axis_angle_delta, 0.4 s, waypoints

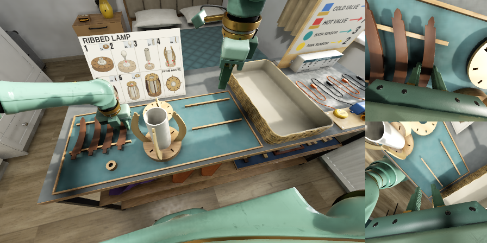R 440 -196 277, 2 0 -100, 91 -42 2, 26. L 532 160 19, 1 0 -100, 0 -100 0, 26. Base. Camera 160 -16 524, 56 -13 -82, -23 -97 0

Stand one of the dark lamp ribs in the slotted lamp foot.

right position: 0.3 5.5 0.4; rotation: 0.94 -0.29 0.16 2.3
left position: 0.0 0.0 1.4; rotation: -0.19 -0.84 -0.50 0.5; gripper: 1.6
base: 0.0 0.0 0.0
